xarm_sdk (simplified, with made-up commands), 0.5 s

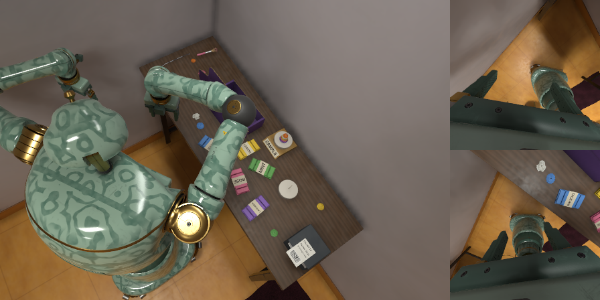R 402 44 200, 0 0 -100, 26 -97 0, 75. L 353 385 144, 0 0 -100, 0 -100 0, 110. Base. Camera -59 -324 1200, 40 10 -91, 42 -91 8
right.set_servo_cartesian([402.1, 43.6, 199.6, -179.9, 0.1, 15.2])
right.set_gripper_position(580)
left.set_servo_cartesian([353.4, 384.9, 144.0, 180.0, 0.0, 0.0])
left.set_gripper_position(850)
base.move(0.0, 0.0, 0.0)

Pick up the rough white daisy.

right.set_servo_cartesian([486.5, 11.9, 127.2, -180.0, -0.4, 35.4])
right.set_gripper_position(379)
left.set_servo_cartesian([353.3, 384.8, 144.1, 180.0, 0.0, 0.0])
